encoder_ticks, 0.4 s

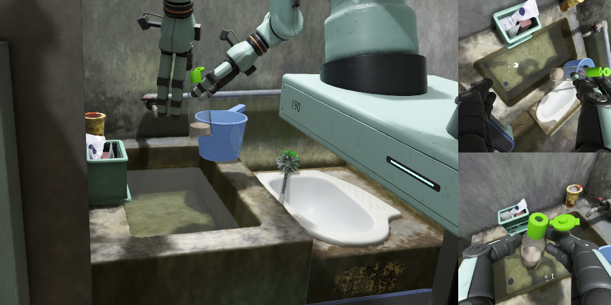R joints 86 33 -13 114 67 68 -75, 209 -714 246, 75 -11 -65, -33 -92 -22, 41, tips 0 -34 176, 15 26 178, -15 32 177. L joints -69 83 -7 54 7 51 106, 302 -536 299, -10 -39 -91, -39 -83 40, 152, tips 0 92 177, 15 -91 178, -15 -91 178. Torso joints 308. Camera 532 574 526, -29 -90 -32, -96 29 5
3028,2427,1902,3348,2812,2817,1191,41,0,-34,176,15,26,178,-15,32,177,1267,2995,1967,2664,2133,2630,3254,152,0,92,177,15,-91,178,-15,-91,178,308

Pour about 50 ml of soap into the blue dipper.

2875,2334,1802,3371,2960,2478,1363,26,0,-17,170,15,8,172,-15,21,174,1298,2848,1971,2910,2146,2551,3212,152,0,92,177,15,-91,178,-15,-91,178,308
